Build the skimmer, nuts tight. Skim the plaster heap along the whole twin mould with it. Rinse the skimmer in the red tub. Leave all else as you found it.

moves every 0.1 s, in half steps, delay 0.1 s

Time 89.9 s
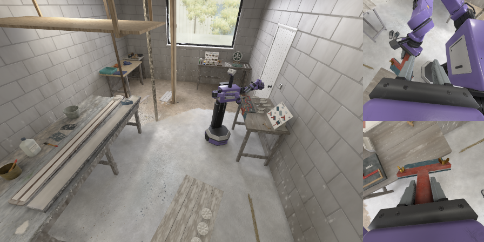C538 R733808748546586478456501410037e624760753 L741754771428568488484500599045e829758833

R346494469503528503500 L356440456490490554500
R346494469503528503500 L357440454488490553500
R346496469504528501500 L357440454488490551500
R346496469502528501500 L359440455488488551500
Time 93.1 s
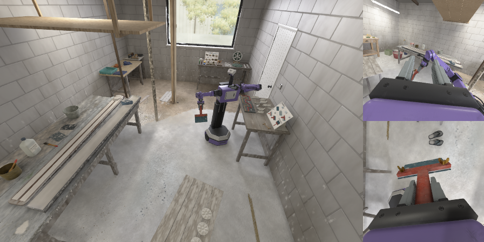C538 R576804716507593464401501483037e574794810 L676727749406493467467500594045e803748802

hold
B501500505
B503500515
B505500528
R506496496 L507500498 B506500540
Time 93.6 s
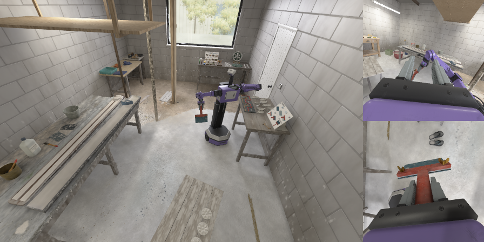C538 R578804714508593464402501481037e575794807 L678727749406493466466500594045e804748803

B508500551
R507496498 B510501559
B512501567
B512501572
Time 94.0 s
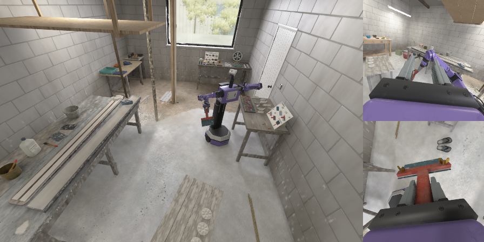C538 R600804694513593465405501468037e583794786 L694727743412493453453500588045e811748815

B513501576
R504496501498500499500 B513501578
L503498503 B514501579
B513501578
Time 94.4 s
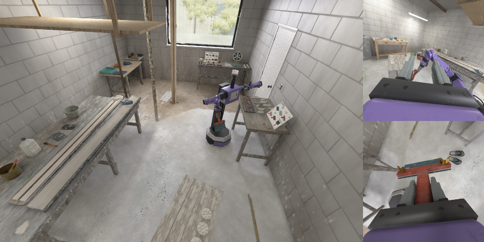C538 R640805671520593469415501447037e602794757 L720727739425493434434500575045e818748835

B513501574
R499496502498500499500 B512501568
B511501561
B509501553
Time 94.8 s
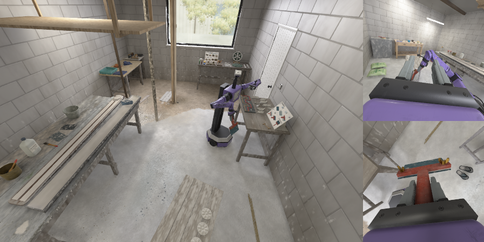C538 R683805657527593474429501430037e627794732 L746727741441493420419500559045e821749856

R495496502 B507500543
B505500531
B503500519
L494500500 B501500508
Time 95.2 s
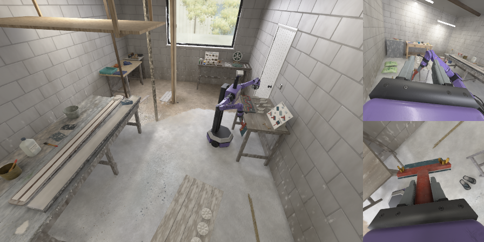C538 R710804653530593478439501421037e645794721 L762727745452493412412500548045e820749869

R493498502 B498500502
B495500502
R495496502 L497498503 B491500504
B487500506
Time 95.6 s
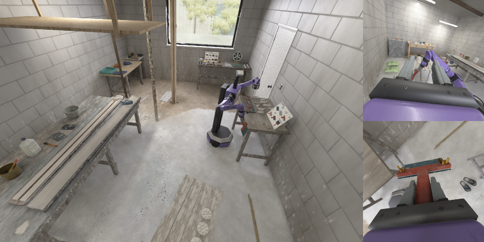C538 R712805653530593478440501420037e646794720 L762728746454493412411500546045e818748871

B483500507
B479500509
B475500510
B471500512
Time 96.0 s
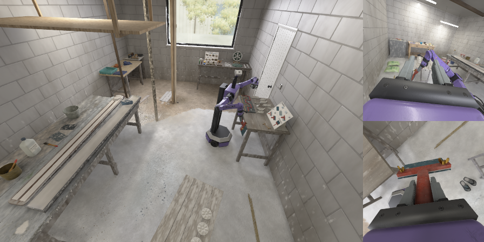C538 R710804657531593479442501419037e642794722 L758727751455493411411500545045e812748877

B467500513
B464500515
B461500517
B458499519
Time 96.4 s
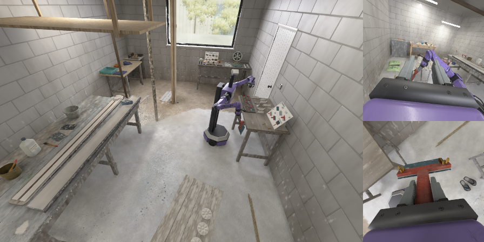C538 R704805664531593480444501417037e634794727 L749727759459493409409500541045e798748887

B454499520
B451499519
B448499519
R499496502 B445499522
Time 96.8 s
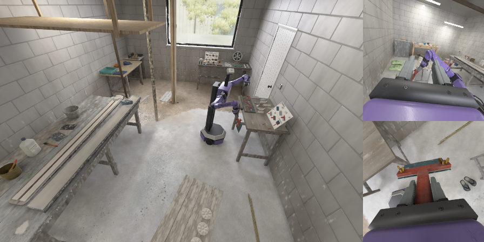C538 R697805674532593482449501414037e624794732 L737727771464493407407500536045e779748902

B442499523
B440499524
B437499525
B435498527
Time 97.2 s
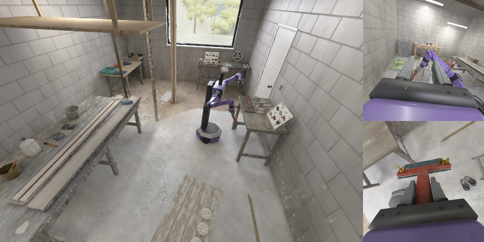C538 R687804685534593484455501411037e610794739 L720727785470493405405500530045e753748918

B433498528
B431498527
B429498526
B428498528
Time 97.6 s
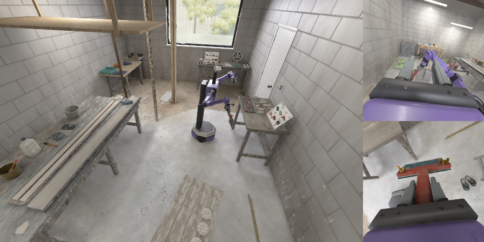C538 R675804698535593487463501407037e593794745 L699727800478493403402500522045e721748936

B427498529
B425498530
B424498530
B424498530
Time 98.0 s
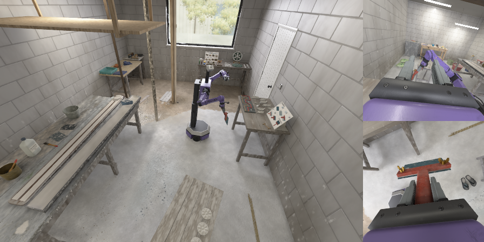C538 R659804710536593490471501404037e574794750 L674727814487493401401500513045e685748951

B423498531
B423498531
L499500502 B423498531
B423498531
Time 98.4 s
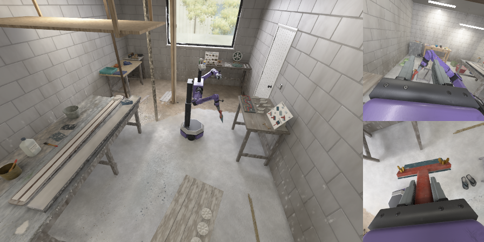C538 R642804722537593493480501402037e554794754 L648727827496493400400500504045e645748964

B422497531
B423497531
B424498529
B425498528
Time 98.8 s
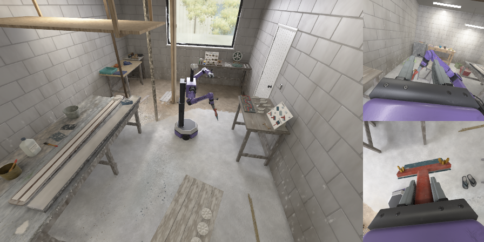C538 R624804732537593497490501401037e534794755 L620727838506493400400500494045e604748974

B425498529
B427498529
B429498528
B430498528
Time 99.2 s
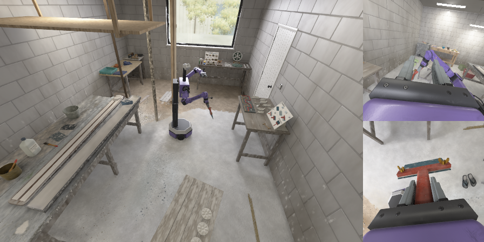C538 R605804740537593500498501400037e513794755 L592727844514493401401500486045e565748979

L502500501 B431498527
B434498526
B436498525
B438498524
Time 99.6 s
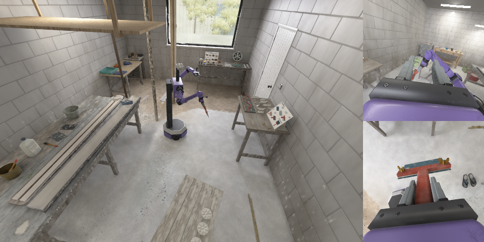C538 R588804746537593503506501400037e495794753 L566727849522493403403500478045e528748981

B441498523
B444498521
B446499519
B449499519
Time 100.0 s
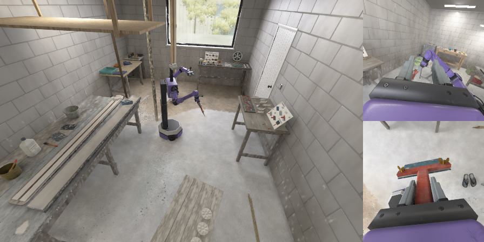C538 R573804750537593506514501401037e479794751 L543727851529493405404500471045e495748980

B452499519
B455499518
R500498500 L502500501 B459499516
B462499515
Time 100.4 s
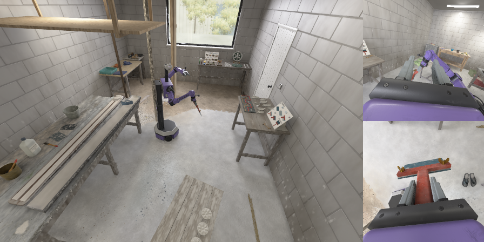C538 R559804752537593508519501402037e466794747 L524727851535493406406500465045e469748977

R500498500 B466499513
B469499511
B473499510
B476499508
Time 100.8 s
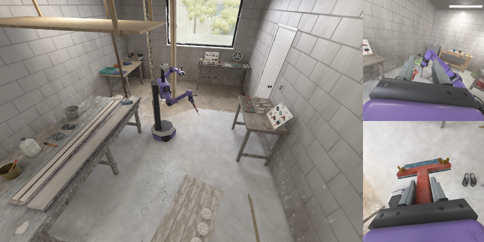C538 R550804753536593510523501403037e457794745 L510727851539493408408500461045e450748974

B480500506
B484500505
B489500505
L501500503 B492500505
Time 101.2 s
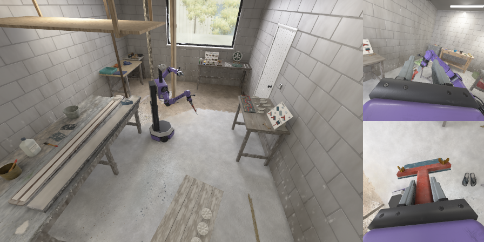C538 R544804753536593510525501403037e451794743 L502727850541493409409500459045e440748972

hold
hold
hold
hold
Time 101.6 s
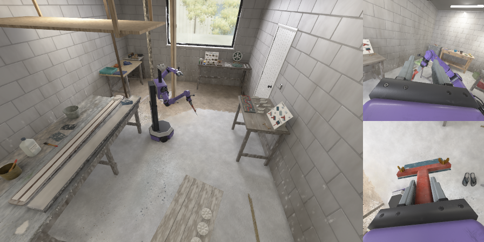C538 R543804753536593510526501403037e450794742 L501727850541493409409500459045e437748972

hold
hold
hold
hold
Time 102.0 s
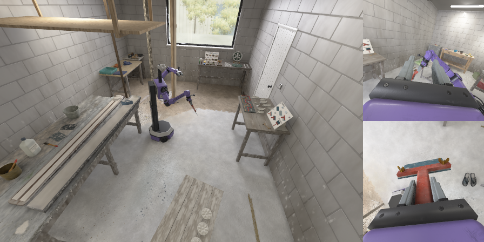C538 R543804754536593511526501403037e450794743 L501727850541493409409500459045e437748972

hold
B505500500
B517500500
B527500501
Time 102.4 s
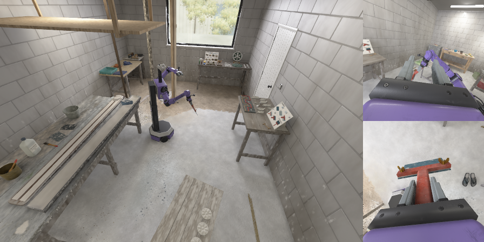C538 R544804754536593511526501403037e451794743 L501727850541493409409500459045e438748972

B527500503
B516500503
B505500500
B499500494
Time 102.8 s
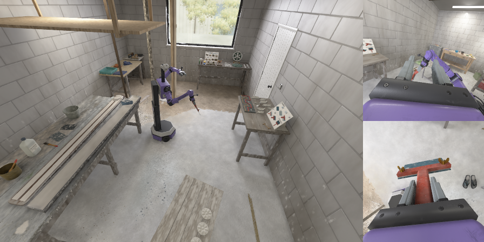C538 R556805759535593510527501404037e460794746 L514728855542493409409499458045e447748975

B497500486
B497500480
B497500475
R504500501 B496500471
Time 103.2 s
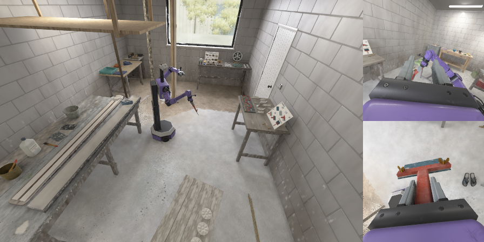C538 R547804752536593509523501403037e456794744 L509727850538493408407500462045e449748974

R496496499 B495500466
L488496498 B494500461
B493500456
R498498499 B493500451
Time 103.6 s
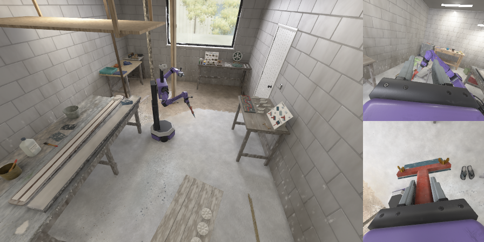C538 R532804737537593505512501401037e442794740 L504727839528493404404500472045e457748969

B492501447
L500500500 B491501443
B491501440
B491501436
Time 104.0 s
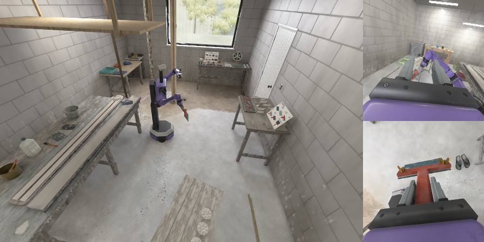C538 R507805717537593499496501400037e418794735 L495727822512493401401500488045e469748959

R497496501 B490501432
B489501428
B488501425
B488501423
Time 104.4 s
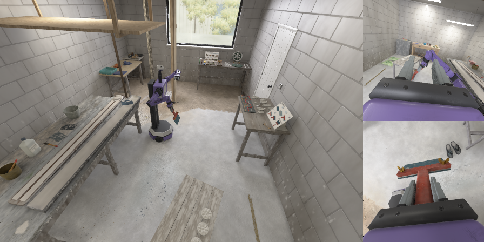C538 R469805699536593492476501403037e387794735 L480727804492493401400500508045e481748944

R496496501 B488501421
B488501418
B488501416
B487501414
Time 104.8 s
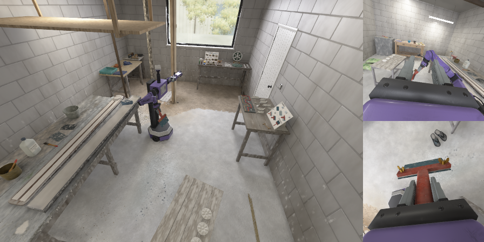C538 R422805688533593483453501411037e351794742 L457727788468493405405500532045e492748923

B487501413
L497498503 B487501412
B487501412
B486501412
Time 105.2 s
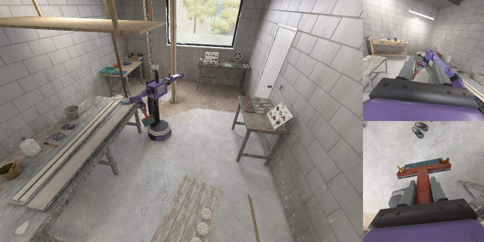C538 R370805689528593475432501426037e315794760 L429727776445493417416500555045e498748899

B487501412
B487501412
B487501413
B487501415
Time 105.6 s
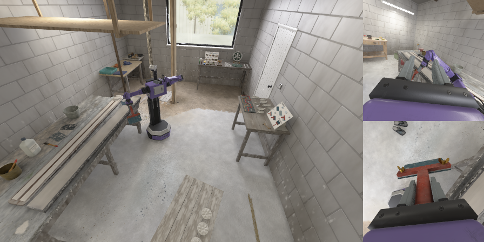C538 R319805704521593469416501446037e285794786 L399727773425493434434500575045e497748873

B488501416
B488501418
B488501420
B488501423
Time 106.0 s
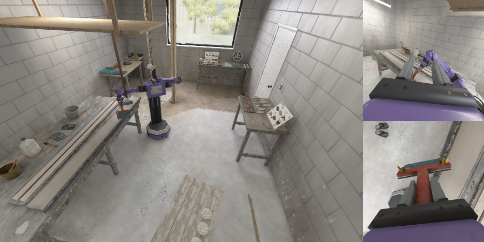C538 R276805730513593465405501469037e263794818 L371727776411493454454500589045e490748849

B489501426
B489501429
R504496501 B490501432
B490501436
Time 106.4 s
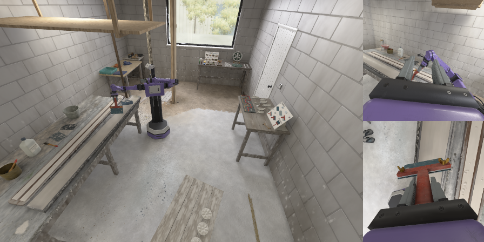C538 R244805761505593463400501490037e251794850 L347727786404493475474500597045e479748830

L504500499 B491501440
R503496499 B492501444
B492501448
B493501453
